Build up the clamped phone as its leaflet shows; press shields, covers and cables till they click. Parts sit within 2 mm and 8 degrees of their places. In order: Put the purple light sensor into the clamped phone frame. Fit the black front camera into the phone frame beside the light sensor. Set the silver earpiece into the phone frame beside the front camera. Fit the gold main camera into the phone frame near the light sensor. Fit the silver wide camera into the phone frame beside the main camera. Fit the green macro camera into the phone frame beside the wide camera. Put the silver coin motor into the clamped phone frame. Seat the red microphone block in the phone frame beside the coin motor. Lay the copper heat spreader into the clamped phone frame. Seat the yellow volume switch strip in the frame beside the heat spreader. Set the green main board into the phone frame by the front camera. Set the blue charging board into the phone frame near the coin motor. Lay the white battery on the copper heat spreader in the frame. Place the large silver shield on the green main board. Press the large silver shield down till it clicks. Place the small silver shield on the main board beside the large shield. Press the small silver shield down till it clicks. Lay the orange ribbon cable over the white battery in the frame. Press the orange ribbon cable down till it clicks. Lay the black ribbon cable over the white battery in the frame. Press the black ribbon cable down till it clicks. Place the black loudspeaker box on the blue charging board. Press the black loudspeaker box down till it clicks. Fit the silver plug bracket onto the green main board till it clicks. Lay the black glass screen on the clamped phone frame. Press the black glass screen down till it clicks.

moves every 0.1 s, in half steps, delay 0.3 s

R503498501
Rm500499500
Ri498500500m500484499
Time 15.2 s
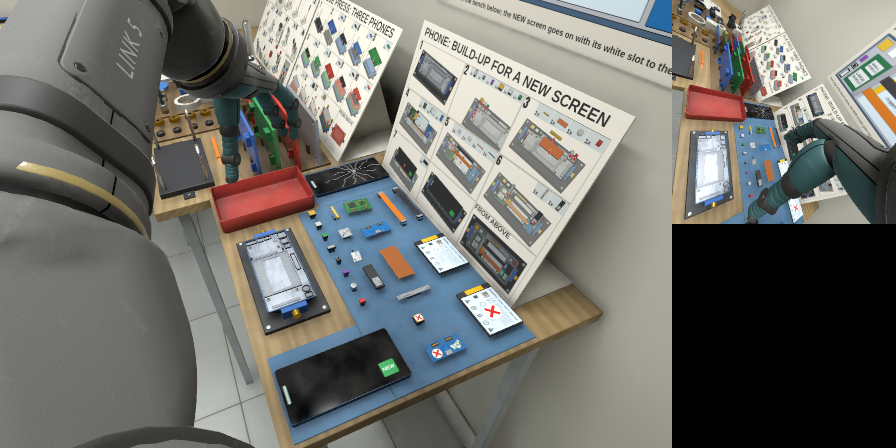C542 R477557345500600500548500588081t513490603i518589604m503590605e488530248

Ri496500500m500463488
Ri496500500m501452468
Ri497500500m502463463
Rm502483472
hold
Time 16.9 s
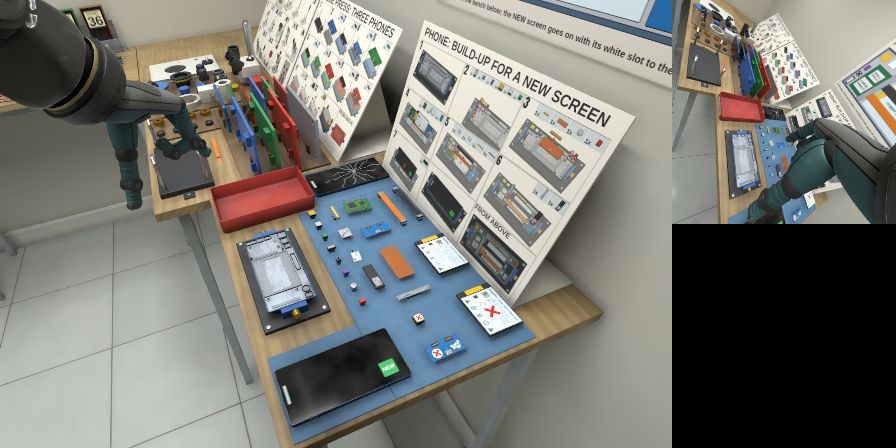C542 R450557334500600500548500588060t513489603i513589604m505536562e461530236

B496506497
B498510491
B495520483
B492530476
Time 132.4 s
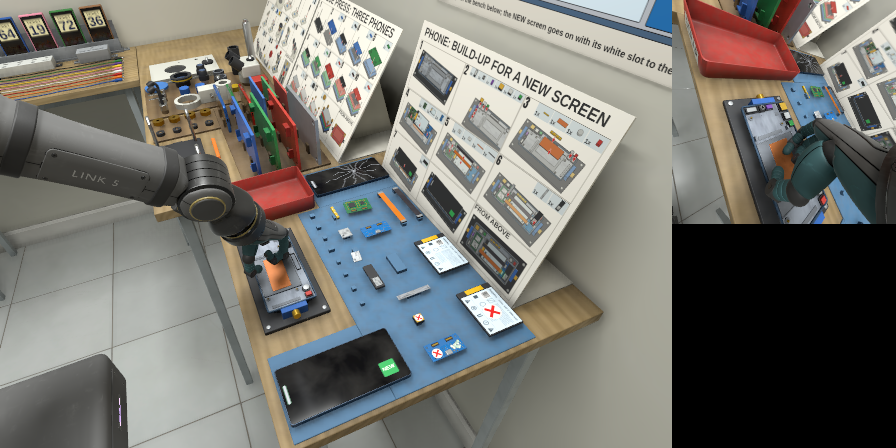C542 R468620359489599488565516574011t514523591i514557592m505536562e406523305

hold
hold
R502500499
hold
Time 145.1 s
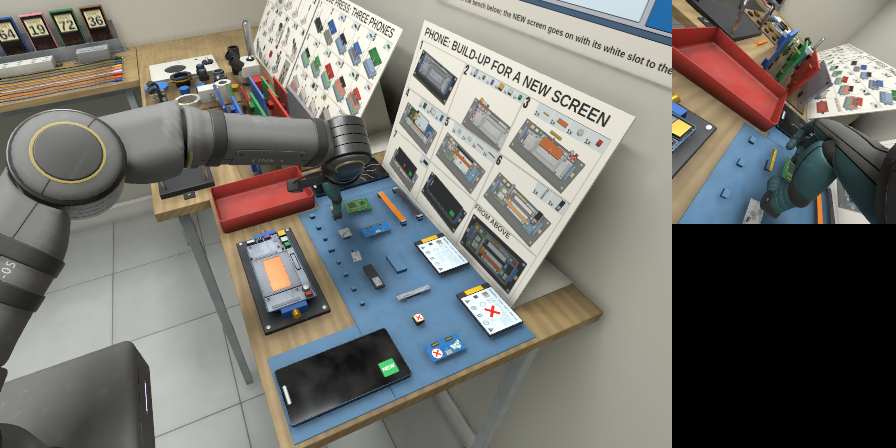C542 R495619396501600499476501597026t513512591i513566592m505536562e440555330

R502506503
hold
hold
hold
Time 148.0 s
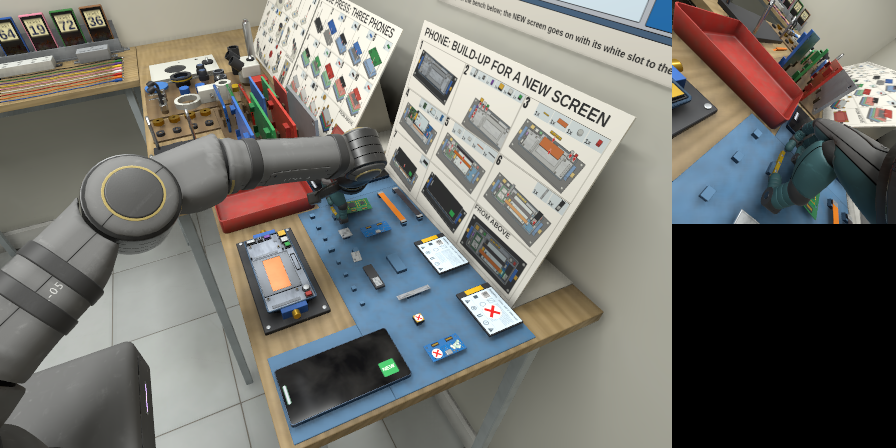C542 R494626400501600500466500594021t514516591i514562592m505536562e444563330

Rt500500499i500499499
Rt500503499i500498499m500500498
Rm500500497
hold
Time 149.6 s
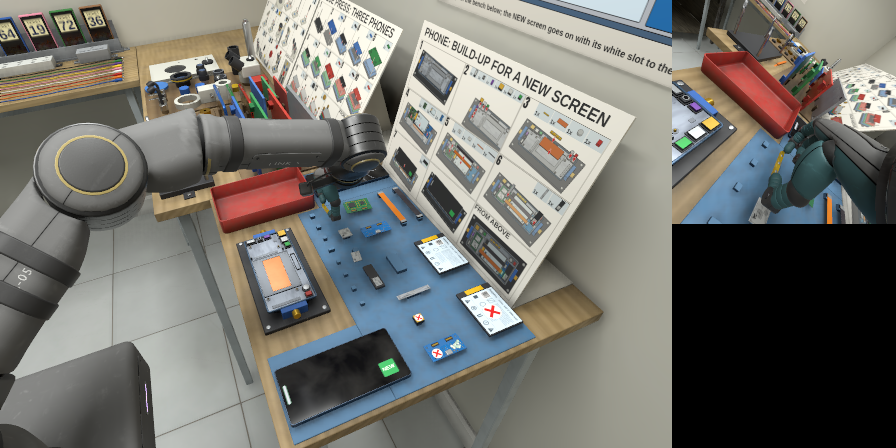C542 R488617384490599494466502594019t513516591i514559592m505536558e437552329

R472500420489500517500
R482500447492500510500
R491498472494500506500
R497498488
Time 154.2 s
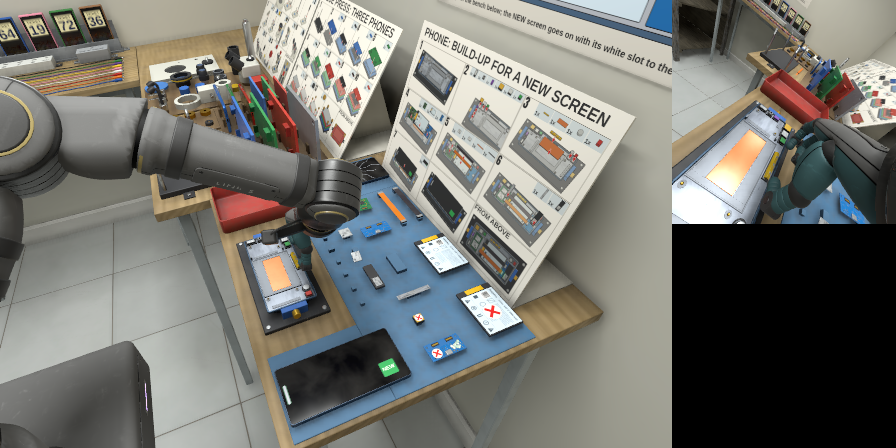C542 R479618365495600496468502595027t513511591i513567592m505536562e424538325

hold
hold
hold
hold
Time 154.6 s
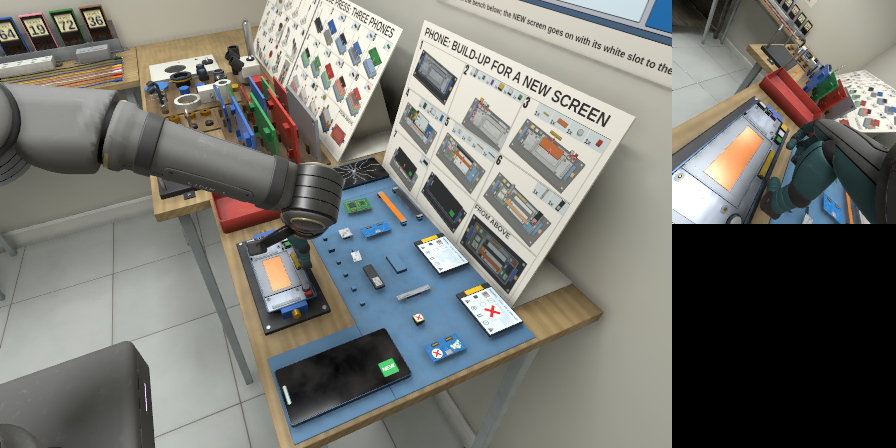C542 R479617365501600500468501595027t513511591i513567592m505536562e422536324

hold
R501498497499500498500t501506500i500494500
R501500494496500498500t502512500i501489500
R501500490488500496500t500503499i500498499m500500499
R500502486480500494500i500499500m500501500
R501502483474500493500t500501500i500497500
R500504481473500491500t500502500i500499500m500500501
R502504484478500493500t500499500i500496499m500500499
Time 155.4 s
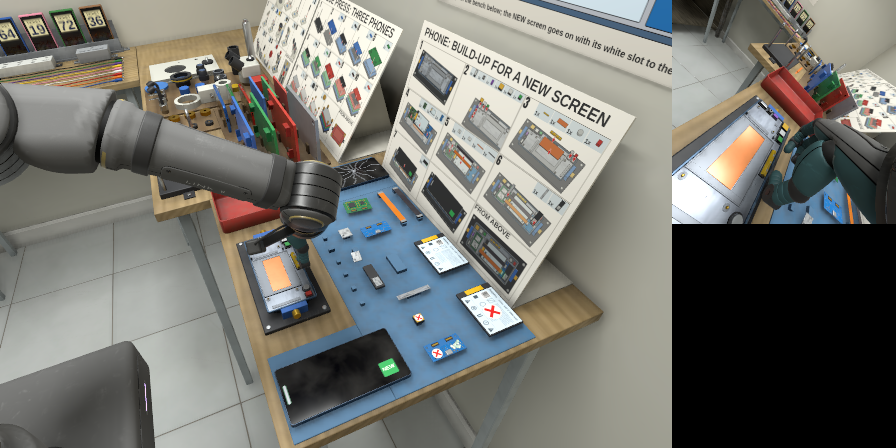C542 R479618364502600496468505595017t514518591i514560591m505536562e421537324

R500504488484500494500t501502500i501497500m500499500
R500504493t501500500i500499500
R500506496t500503499i500499499m500500499
R501508497t500503500i500499500m500500501
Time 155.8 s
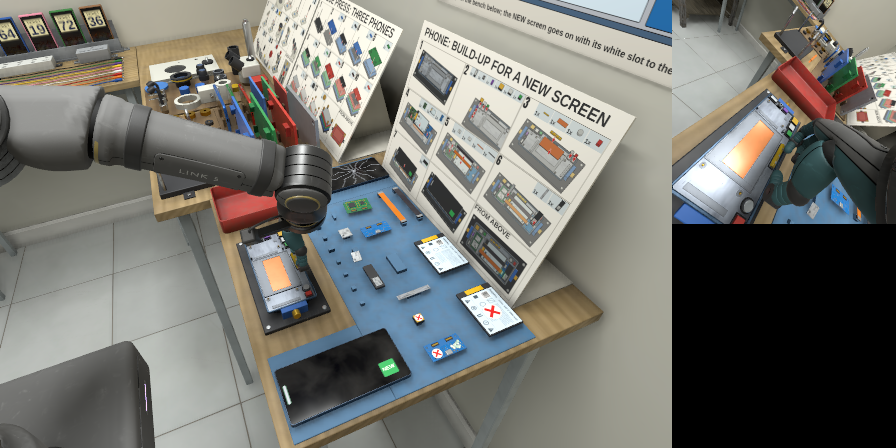C542 R479618361507598481469520593017t513518591i514558591m505537562e418538326

R502508499t500501500i500498500m500501500
R502506499t500501500i500498500m500500498
Ri500500501m500500501
Rt500502499i500498499m500500499
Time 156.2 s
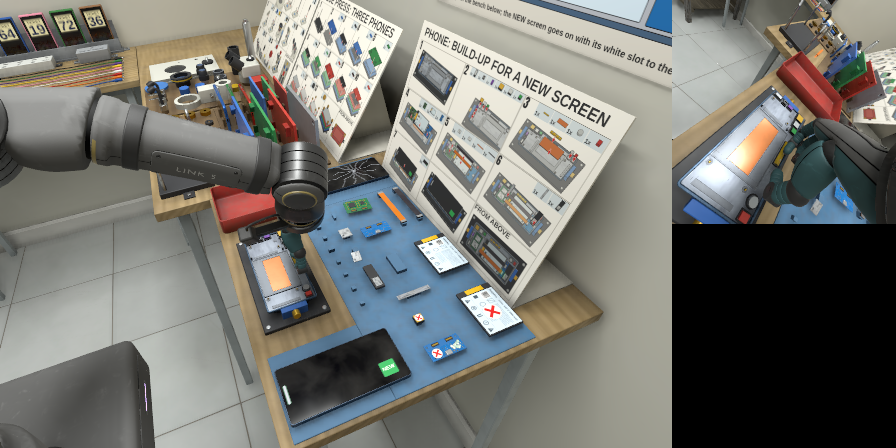C542 R479619360508597478469523592013t514521590i514556591m505536562e417539326

R503500498i500498500m500500499
Rt501501500i500501500m500500501
hold
R502500499t500500501
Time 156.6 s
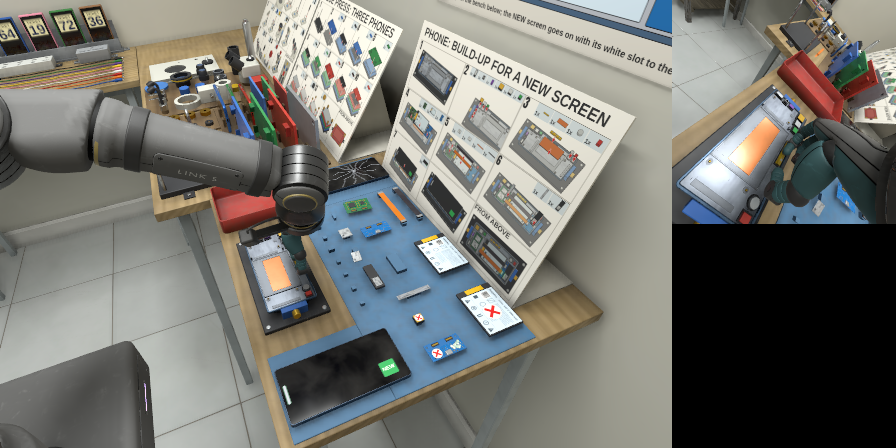C542 R479620360508597478469523592010t514523590i515554591m505537561e417539326

R502502499
hold
R502500499
R500494500503500501500i500500501
R502488503507500503500
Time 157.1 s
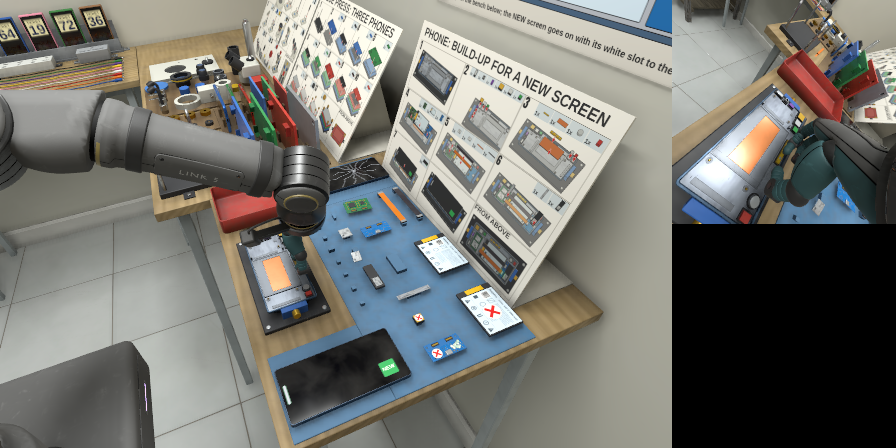C542 R480620360508597478469523592010t514523591i515556591m505536563e418539326

R500482512519500507500
R503482519531500511500
R501488521534500512500
R501494516527500509500
R501498509515500505500
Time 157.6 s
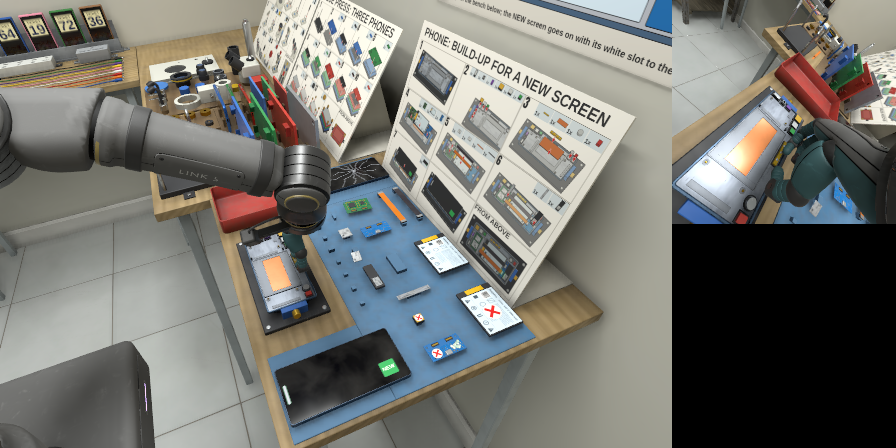C542 R479618362506599485469516594011t514523591i515556592m505536563e419537325

R502498503507500503500
hold
hold
hold
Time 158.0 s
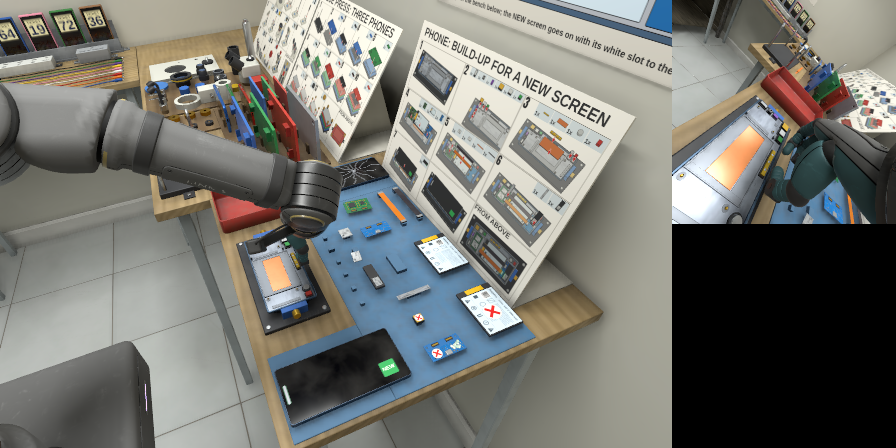C542 R479617365501600499468501595010t514523591i515556592m505536563e422536324

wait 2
B504501500
B514503499
R502500499 B524505498
B526506498
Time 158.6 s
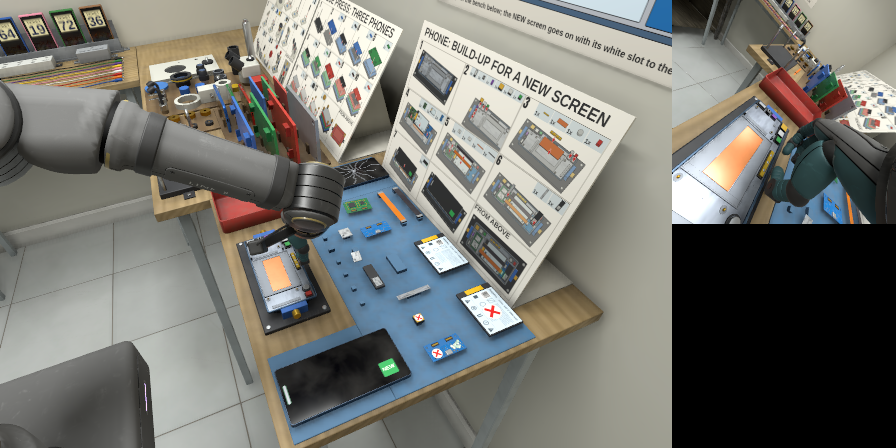C542 R480617365501600500468500595010t514523591i515556592m505536563e423537324

B516504499
hold
hold
hold
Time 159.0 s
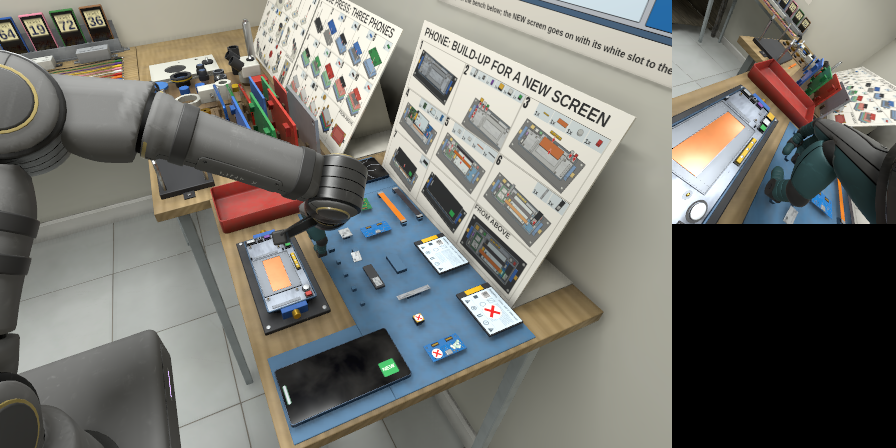C542 R488618370500600499469501595010t514523591i515556592m505536563e430536329

hold
hold
hold
R506498506t500498500i500502500
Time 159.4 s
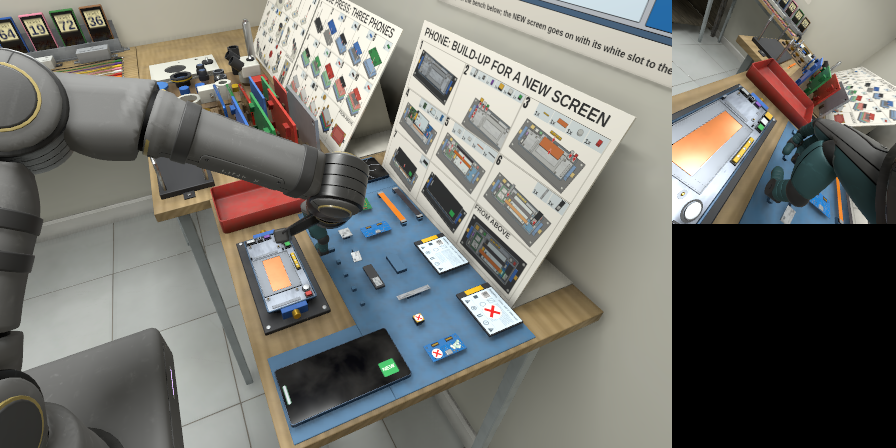C542 R487617370501600500469500595010t514523591i515556592m505536563e430536329

R514498517500502500500t499492500i499508500
R530498547500504500500t499490501i498510500
R549500576500508500500
R567500604500510500500t499496500
R577500619502512499500t500498499
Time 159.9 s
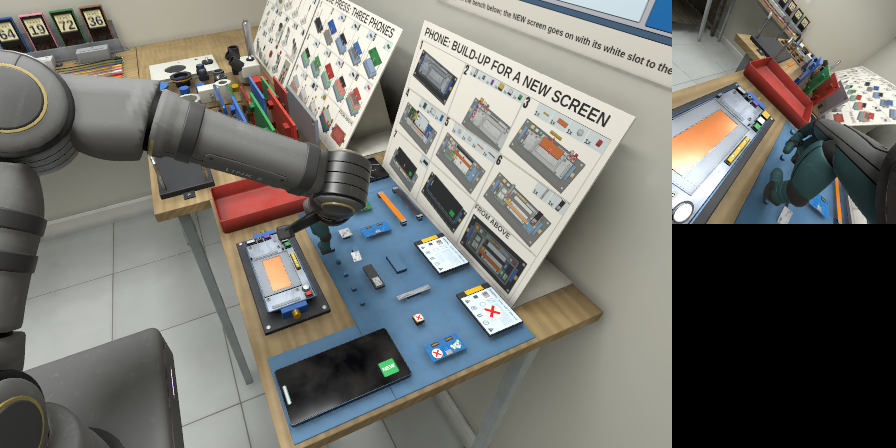C542 R489617373501600500469501595020t514517591i514562592m505536563e431538330

R577506619503510501500
R567516607503510501500
R547522577
R529522548
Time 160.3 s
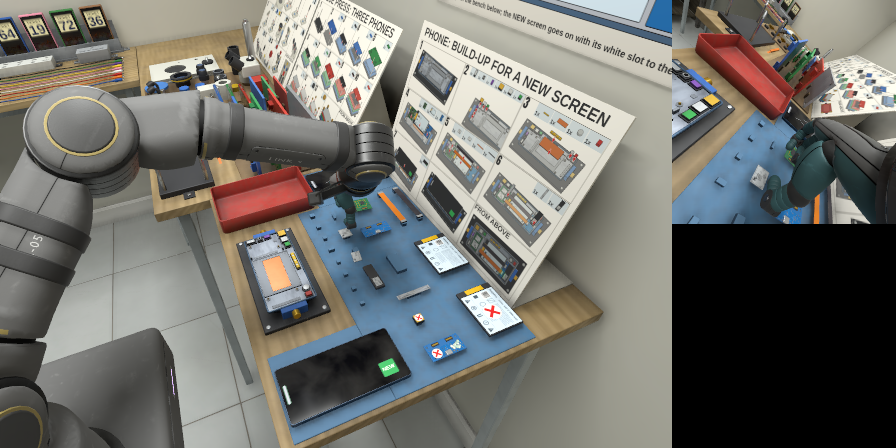C542 R501617392500600499475501597026t513513591i513566592m505536563e443551335

R514514522503502498500
R507508507
R503502501502502499500
hold
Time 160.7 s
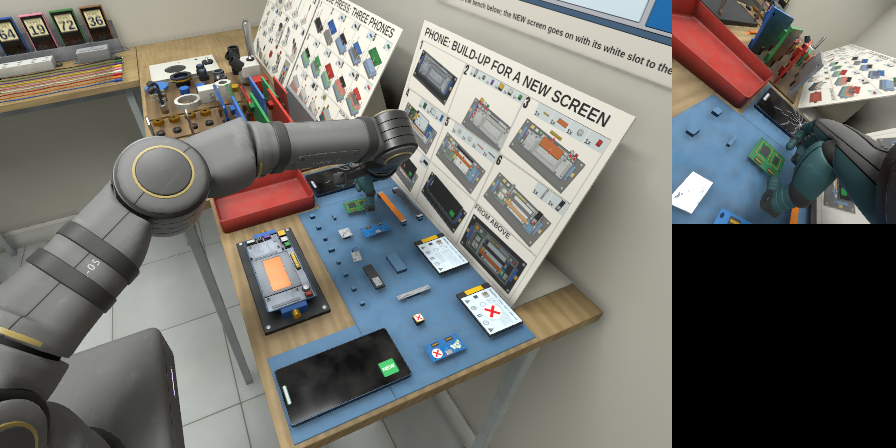C542 R508621403500600499478501597026t513512590i513566592m505536563e453563335

R501498497
hold
hold
hold
R497502499
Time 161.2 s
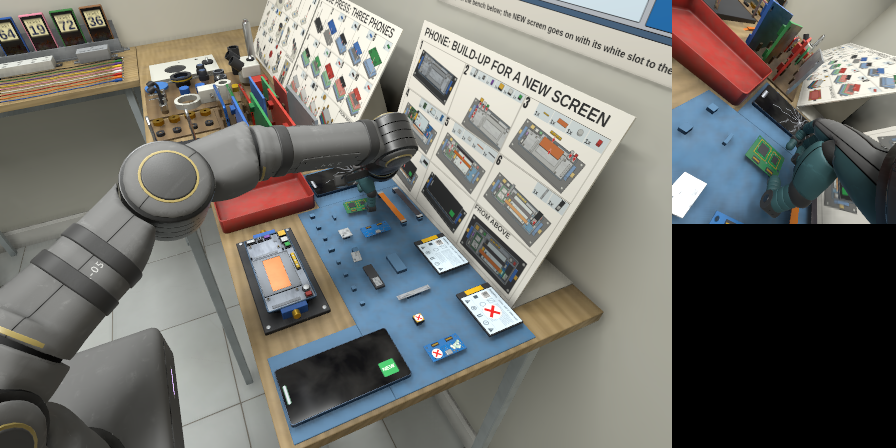C542 R508622403500600500479500598026t513512590i513566592m505536563e453563335

R494506502
R489514502
R489520502500498500500
R493518500
R497512499
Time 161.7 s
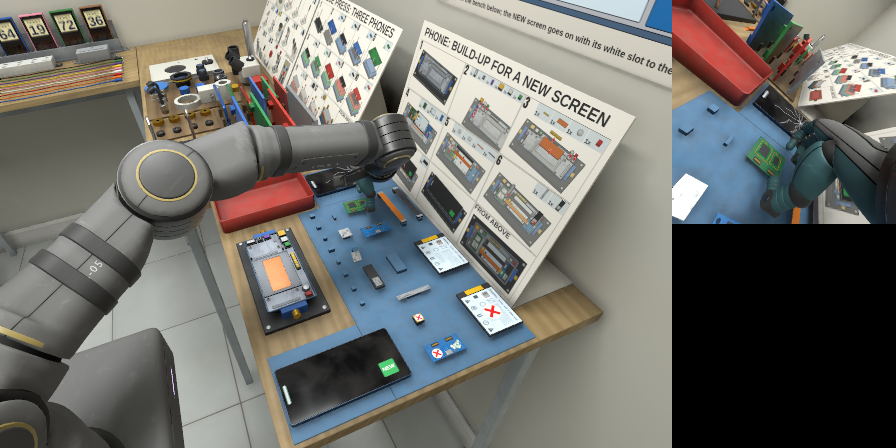C542 R507623403500600500479500598026t513512590i513566592m505536563e452563335

R502504499
hold
hold
hold
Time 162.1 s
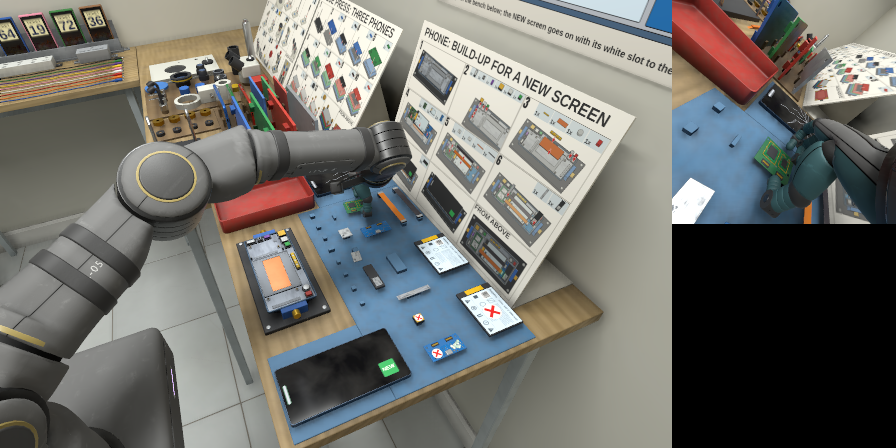C542 R506626404500600500478500597026t513512590i513566592m505536563e451564336

hold
Rt500504500i501495500
hold
Rt500504500i501495500
Ri500495500
Rt500502500i500495500
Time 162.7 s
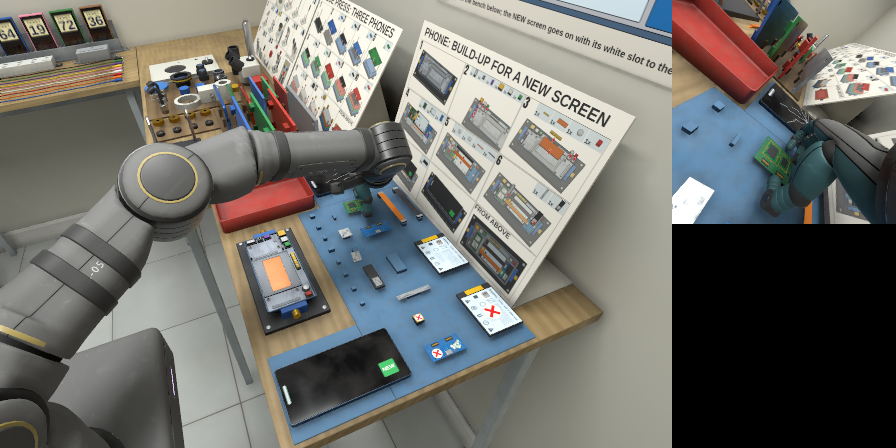C542 R506626404500600500478500597022t513515590i514563592m505536563e451564336

Ri501495500
Rt500499500i500498499m500500499
Rt500501499i500497498m500500497
hold
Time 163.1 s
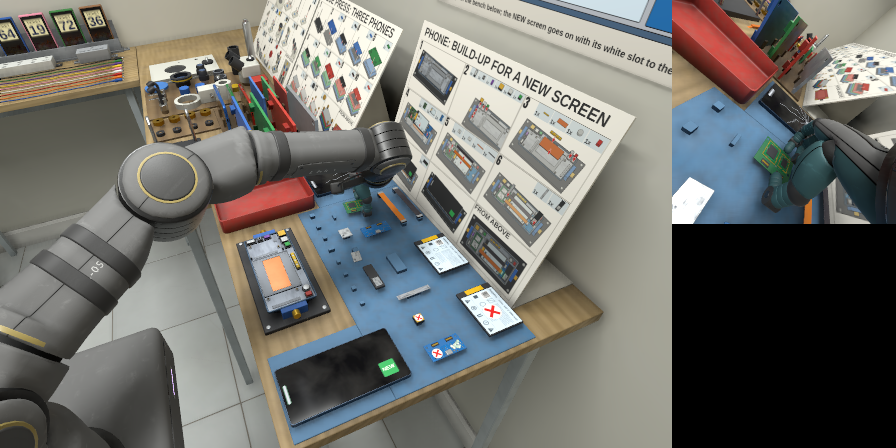C542 R506626404500600500478500597019t513516591i514559592m505536563e451564336

Rt501504499i501496499m500500497
R499494498m500500497
R499488498
R499472498t500503499m500500497
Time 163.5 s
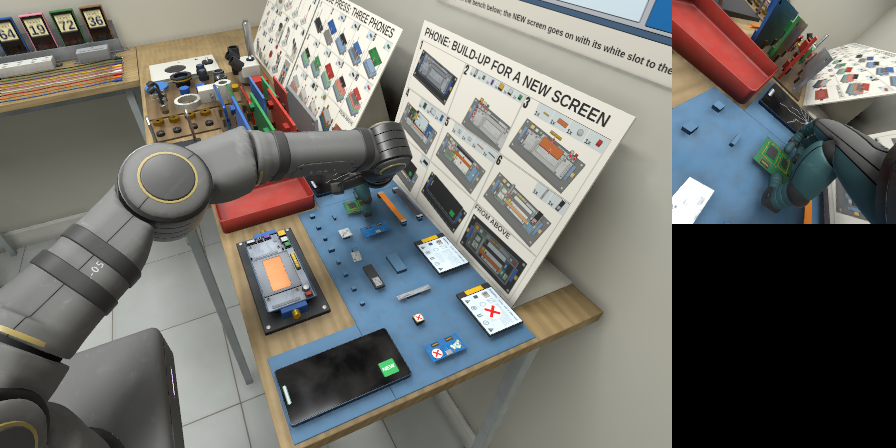C542 R506626404500600500478500597019t513516591i514559592m505536560e451564336

R500454496
R490448488502500499500
R472458475502498496500
R447476458503496493500
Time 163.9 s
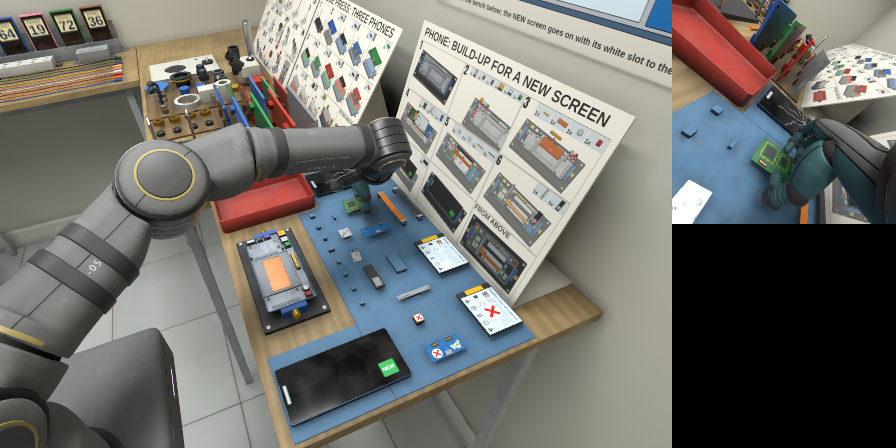C542 R506620403501600500478500597018t514517591i514559592m505537556e451562335

R423488440503492491500
R403496424503492491500
R395498415502490489500
R393500412502492489500
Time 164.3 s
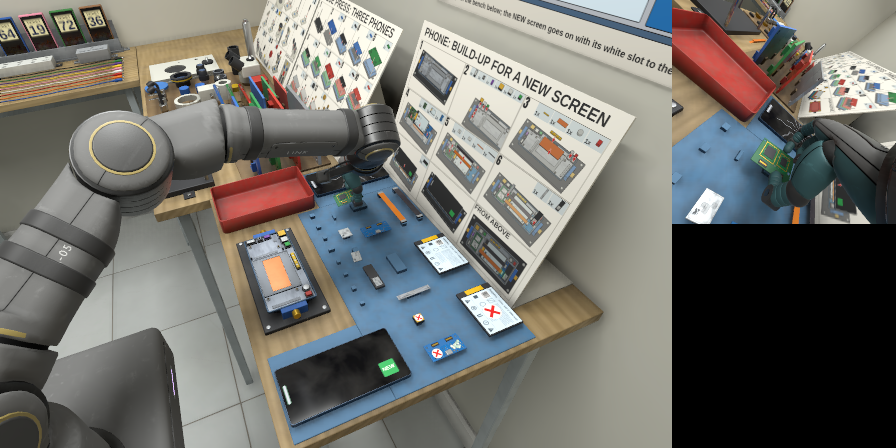C542 R499616398504600502476499597018t514517591i514559592m505537556e439551336

R394500414501490487500
R399502418502492489500
R410502427502492489500e442436428
R430502443500494493500
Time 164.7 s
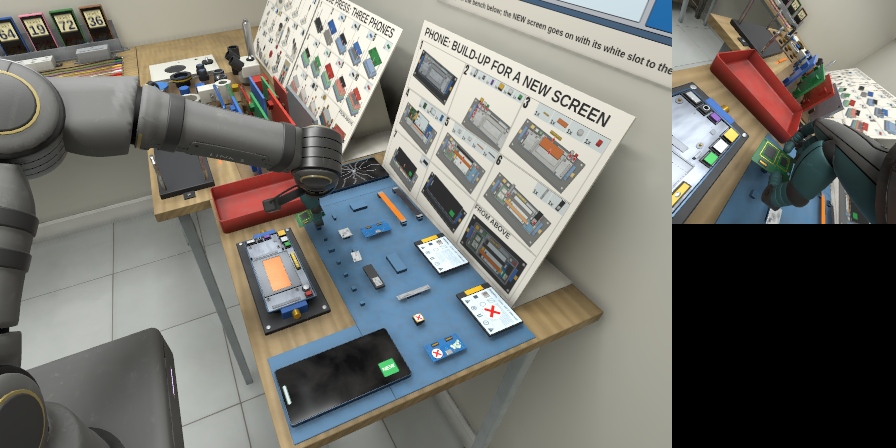C542 R480616384511599505471499596018t514517591i514559592m505536556e421536329

R456500464500494496500
R478500481
Rt500503499i500494498
hold
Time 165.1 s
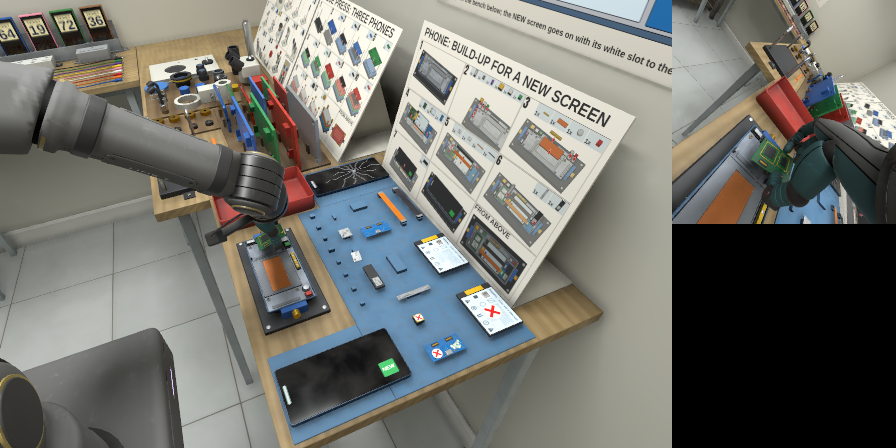C542 R466617373516598507467499594018t514517591i514559592m505536556e412526318

hold
hold
hold
hold
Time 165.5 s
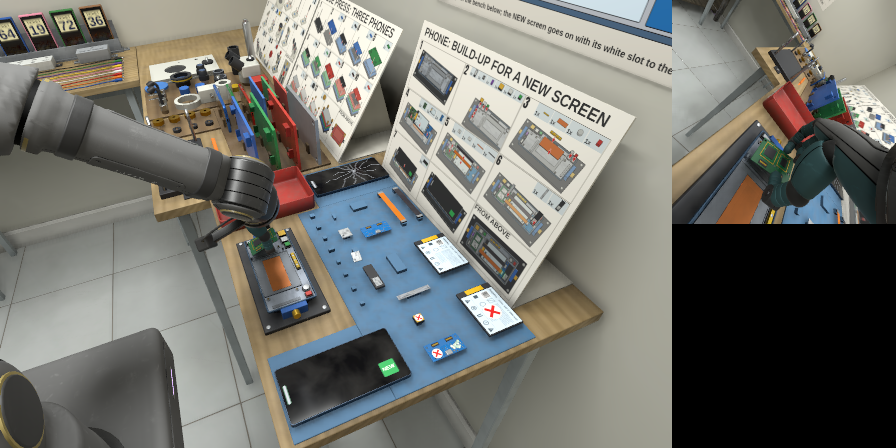C542 R466617373516598506466500594018t514517591i514558592m505536556e412526317

hold
R502502499498500508500
R504508500495500518500
R506512501493500526500
R506514501491500527500
R503510501
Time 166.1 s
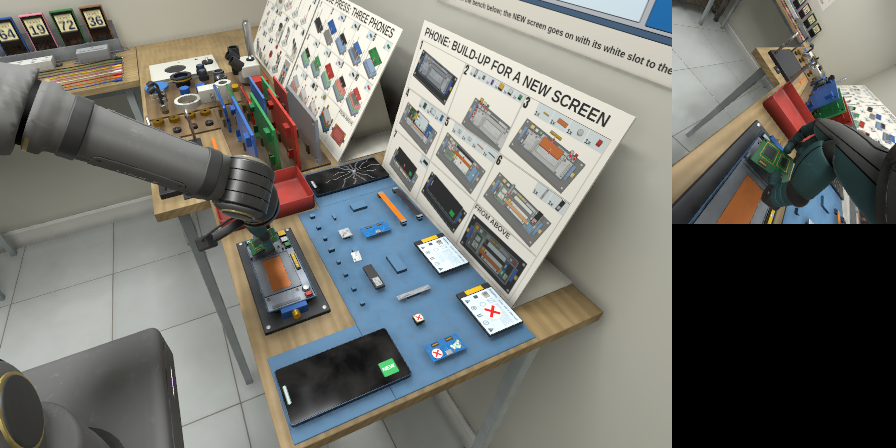C542 R465617372514599506466499594018t514517591i514558592m505536556e413527318

R502508499497500509500
R502504499
R503504501
hold
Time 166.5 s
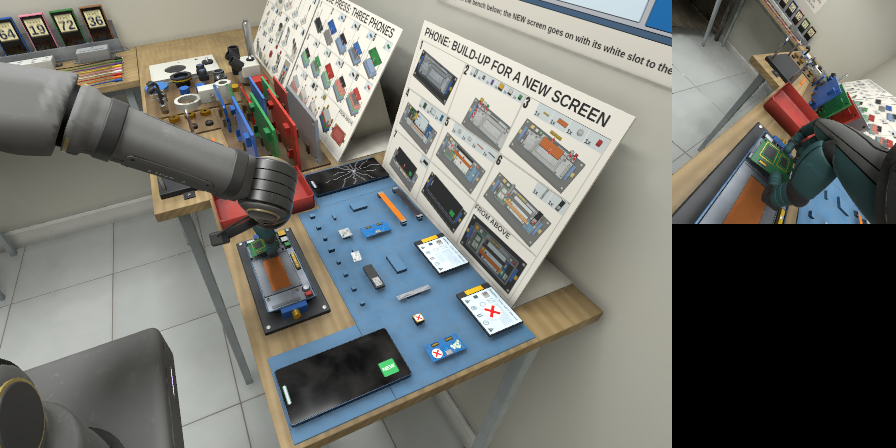C542 R466619373501600502466499594018t514517591i514558592m505537556e417530323

R501502502
R500504500
R502506499
hold
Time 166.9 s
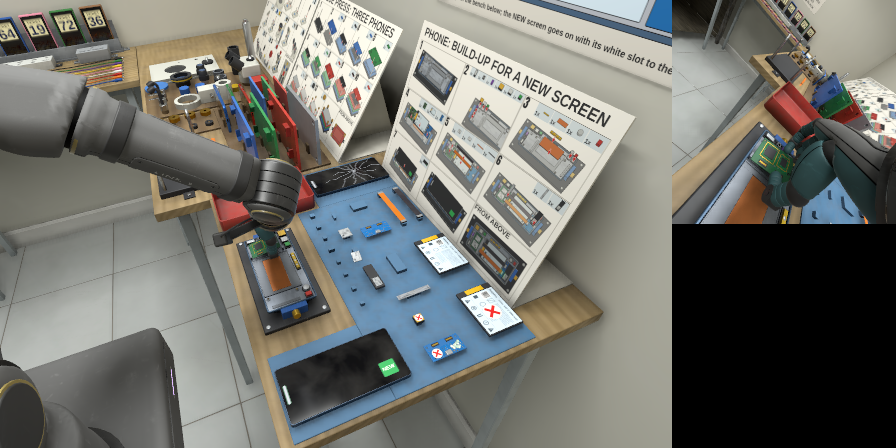C542 R466620373500600501466499594018t514517591i514558592m505537556e417531323

hold
R501500497
hold
hold
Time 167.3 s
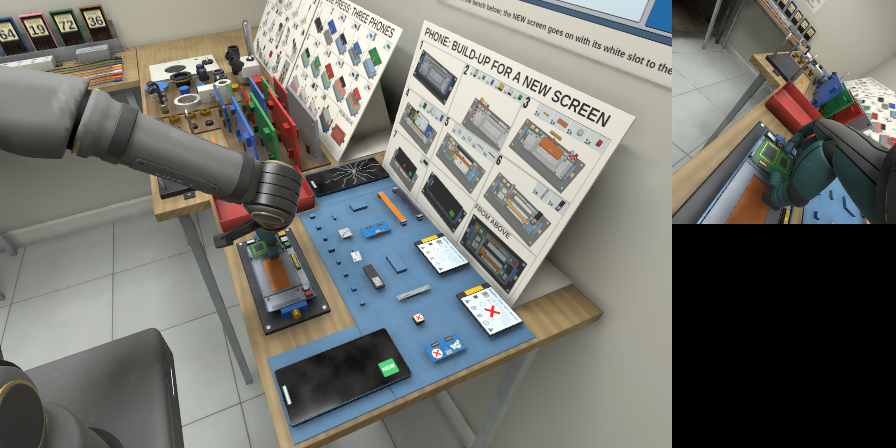C542 R466621373500600501466499594018t514517592i514558592m505536556e418531324

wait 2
Rt500502498i501496498
Rt500500499i500501499m500500503
Rt499496500i499506500m500500505
Rt499495500i499507500m500500505
Ri499507500m500500504
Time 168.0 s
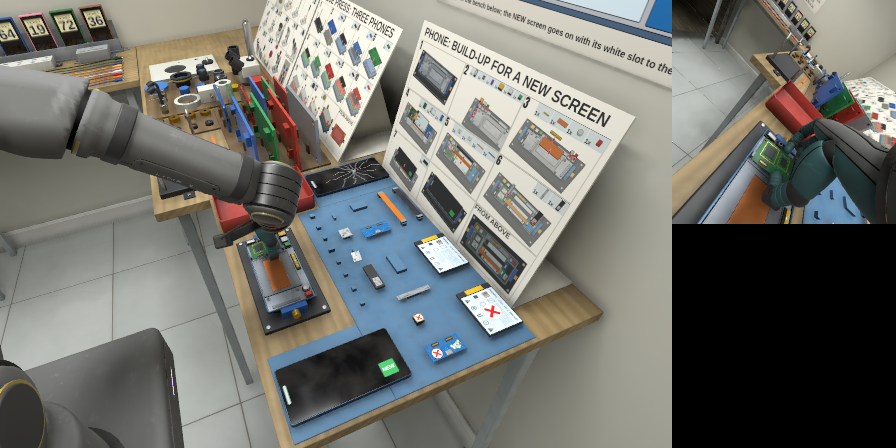C542 R466621373500600501466499594018t514517591i514559592m505536557e417531324

hold
hold
hold
Ri500499500
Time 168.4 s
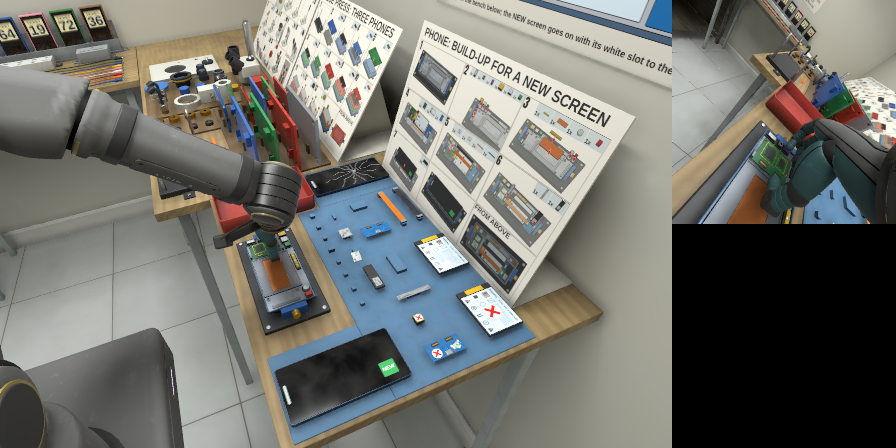C542 R466621373500600501466499594026t513512591i513566592m505536562e417531324

hold
R502498499
R502496499
R502490499
R502482499499500498500
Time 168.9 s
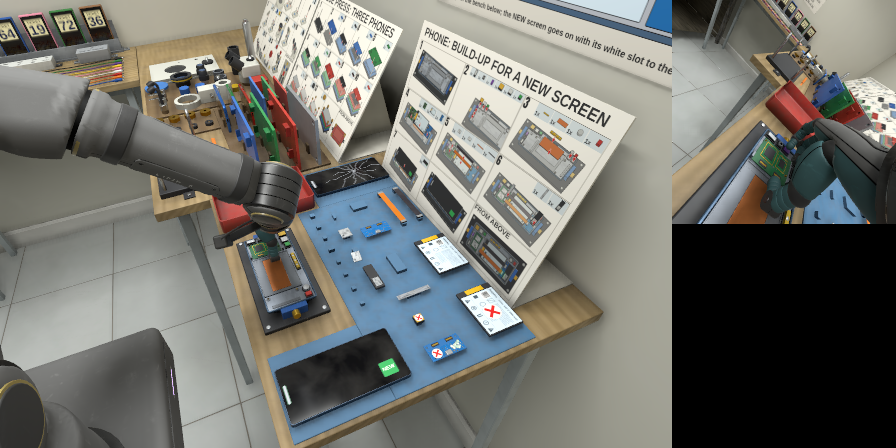C542 R466621373500600501466499594026t513512591i513566592m505536562e417531324

R502478499497500499500
R502482499
R502490499
hold
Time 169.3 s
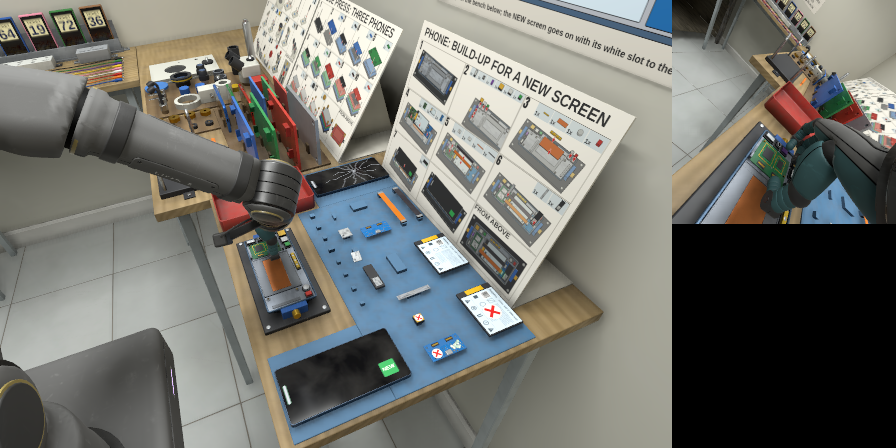C542 R466619373501600501466499594026t513512591i513566592m505536562e417530323

hold
hold
hold
hold
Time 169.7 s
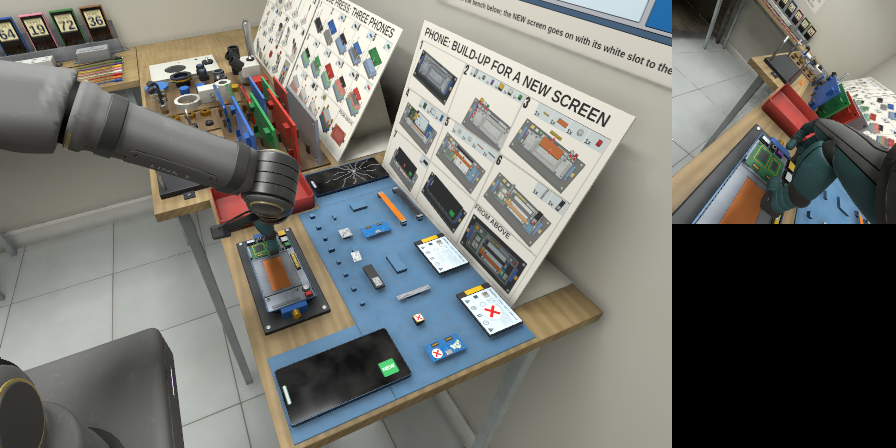C542 R466617373500600500466500594026t513512591i513566592m505536562e417529322

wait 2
R510498501t500504500i500498500
R522498505t500503499i500497499m500500499
R554498513i500498500m500501500
R586500523t500500499
R621500531t500502500i500497500m500500499
R641500537t501502500i500498500m500500501
R652498540t501500500i500498499m500499500
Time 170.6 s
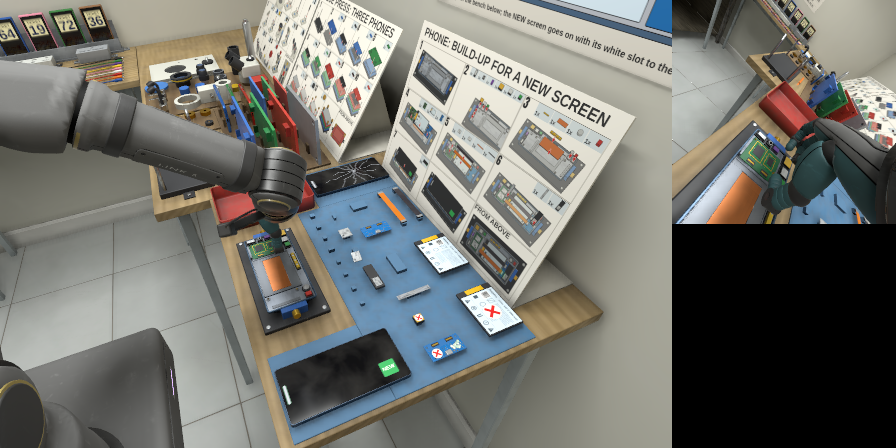C542 R471617374500600500466500594022t513515590i513564591m505537562e421533326

R652500540t501500500i500499500m500500501
R643508536502500499500i500498500
R623516532t500502500i501497500m500500498
R588522522t500501500i500501500m499500500
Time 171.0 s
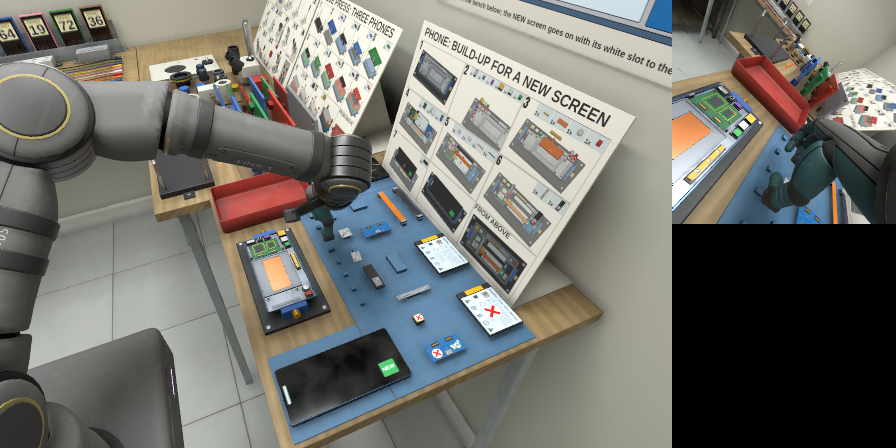C542 R495617381500600499466501594020t514516590i514561591m505536562e440546333

R554522513m500500501
R523516506m500500501
hold
hold
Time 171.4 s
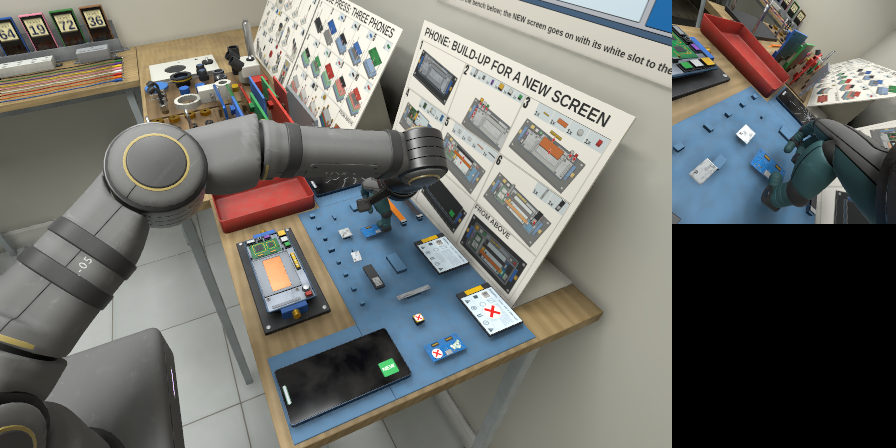C542 R515620386500600499466501594019t514517590i514560591m505537562e457559331

hold
hold
hold
hold
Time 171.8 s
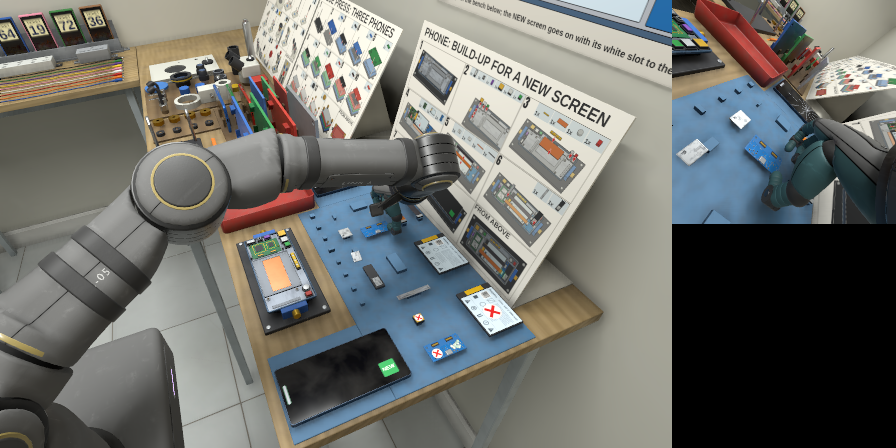C542 R517622386501600500466500594019t514517590i514562591m505537562e459561331

R496502498
R493506500
R488514500
R488520500
R492518498
R496512498
hold
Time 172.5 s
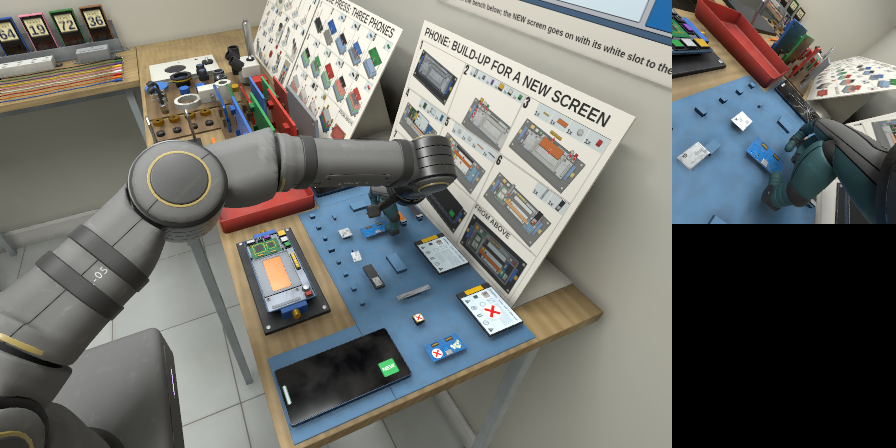C542 R515623387501600500466500594019t514517590i514562591m505537562e457561332

R502502499
hold
hold
hold
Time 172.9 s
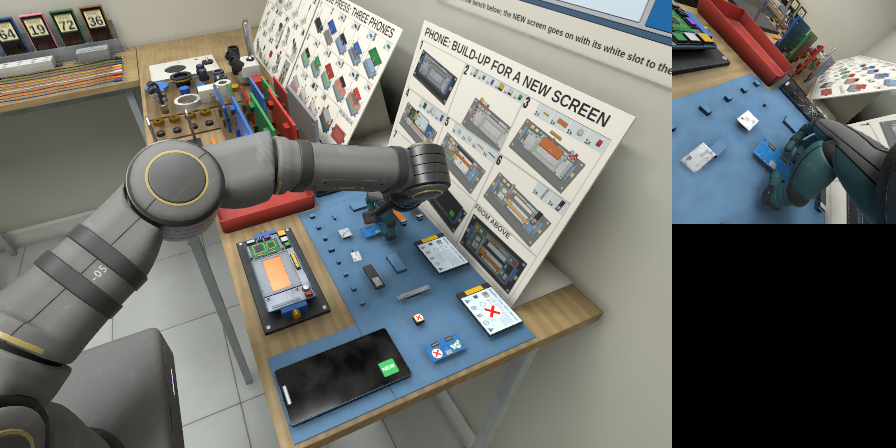C542 R514626387501600500466500594019t514517590i514562591m505537562e457561332

Rt500502500i500497500
Rt500505500i500495500
hold
Ri500495500
Ri500495500
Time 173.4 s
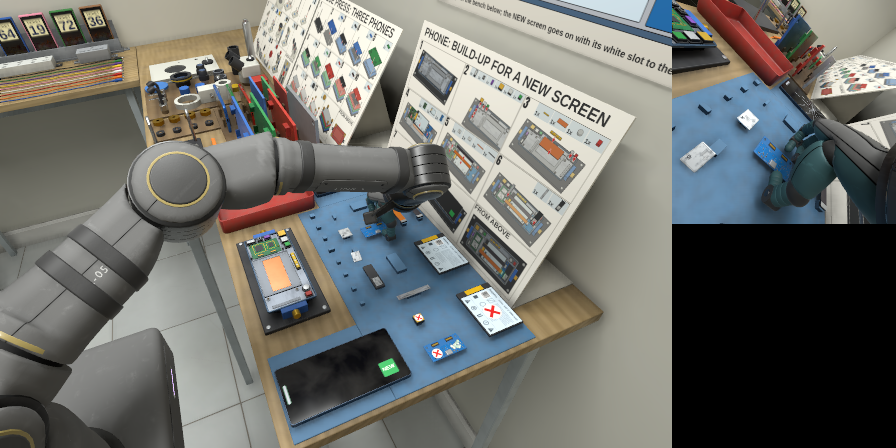C542 R515626387501600500466500594017t514519590i514560591m505537562e457561332

Rt500502500
Rt500499500i500499500
Rt500501499i500498498m500500498
Rm500500497
Rt501503499i501496499
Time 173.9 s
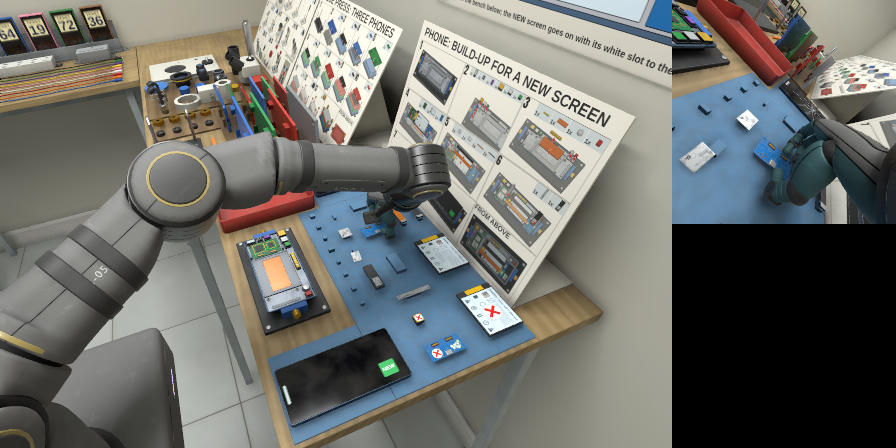C542 R515626387501600500466500594012t514521591i514556592m505537562e457561332

Rm500500497
R499490498m500500497
R499480498
R497464495m500500498
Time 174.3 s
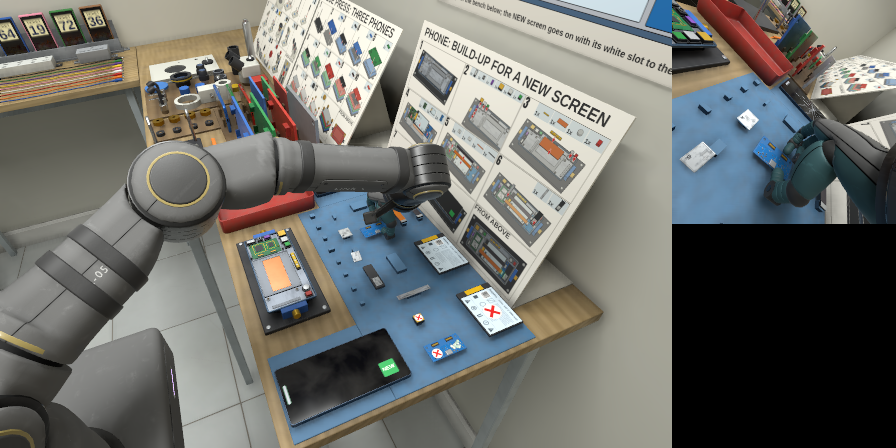C542 R515626387501600500466500594012t514521590i515556592m505537559e457561332

R491456487
R475460469
R456474447
R434488424
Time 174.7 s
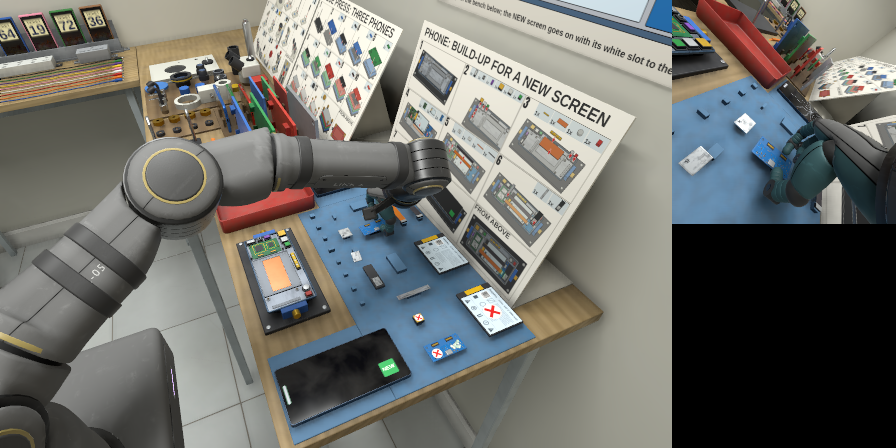C542 R514622386501600500466500594012t515522591i515556592m505537557e455558332

R420496406
R410500398498500501500
R408500395
R408500395e433426460
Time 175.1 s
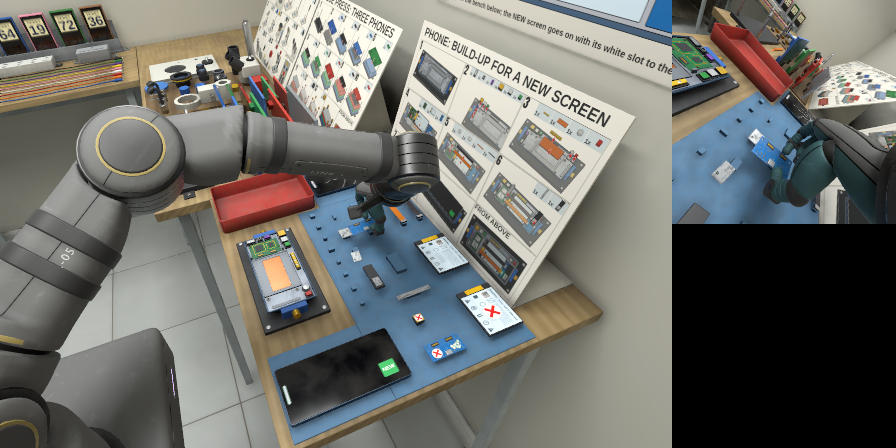C542 R506618377501600501466500594012t515522591i515556592m505537556e444546332

R411500396
R417500406
R431500419
R451500443
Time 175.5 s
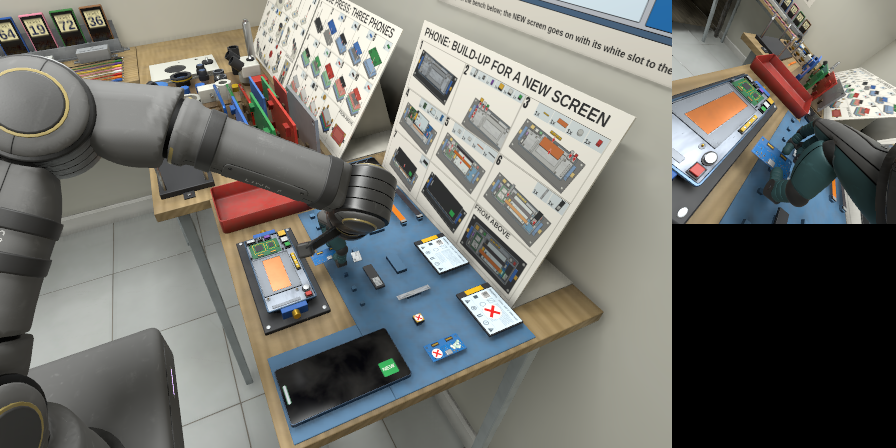C542 R490618360501600501467500594012t515522591i515556592m505537556e431533326

R473500465
R490500485
hold
R501500497
